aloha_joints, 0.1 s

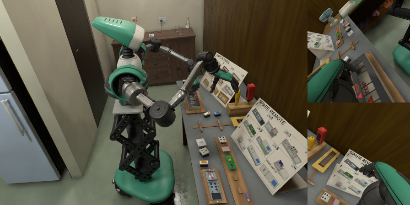R joints 78 59 -49 108 -115 92 -140, 515 -255 386, 0 0 -100, 100 0 0, 96, tips 15 -12 123, 21 106 124, 4 106 125, -13 107 122, -28 104 102. L joints 79 65 -98 98 119 -52 -74, 427 216 95, 2 -1 -100, -1 100 -1, 68, tips 15 11 123, 15 -102 125, 7 -43 74, -10 -40 66, -21 -39 59. Torso joints 325. Base. Camera 208 -1209 993, -5 83 -56, 99 -1 -10
[1.375, 1.131, -1.715, 1.703, 2.074, -0.914, -1.296, 0.71, 0.015, 0.011, 0.123, 0.015, -0.102, 0.125, 0.007, -0.043, 0.074, -0.010, -0.040, 0.066, -0.021, -0.039, 0.059, 1.356, 1.027, -0.849, 1.894, -2.006, 1.602, -2.447, 1.00, 0.015, -0.012, 0.123, 0.021, 0.106, 0.124, 0.004, 0.106, 0.125, -0.013, 0.107, 0.122, -0.028, 0.104, 0.102, 0.325, 0.000, 0.000, 0.000]

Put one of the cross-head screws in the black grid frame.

[1.375, 1.131, -1.715, 1.703, 2.074, -0.914, -1.296, 0.74, 0.015, 0.013, 0.123, 0.015, -0.106, 0.123, 0.007, -0.043, 0.074, -0.010, -0.040, 0.066, -0.021, -0.039, 0.059, 1.356, 1.027, -0.849, 1.894, -2.006, 1.602, -2.447, 1.00, 0.015, -0.012, 0.123, 0.021, 0.106, 0.124, 0.004, 0.106, 0.125, -0.013, 0.107, 0.122, -0.028, 0.104, 0.102, 0.325, 0.000, 0.000, 0.000]
